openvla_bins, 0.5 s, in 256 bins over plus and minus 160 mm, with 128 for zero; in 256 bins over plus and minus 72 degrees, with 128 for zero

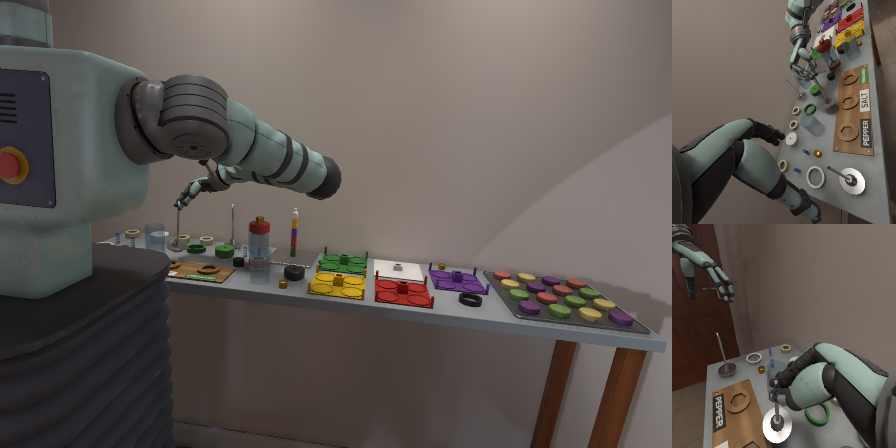R -422 -50 1019, -62 76 -20, -56 -24 79, 0, tips 12 31 105, 20 43 106, 6 45 105. L -681 -130 966, -8 97 24, -72 11 -69, 81, tips 13 10 103, 20 -89 104, 5 -90 105. Base. Camera 1244, 8 -97 -24

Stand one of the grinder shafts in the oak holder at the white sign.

126 140 100 128 127 128 0 128 129 128 128 128 127 127 127 127 128 128 128 128 128 128 255 128 128 128 128 128 128 128 128 128 128 128 128
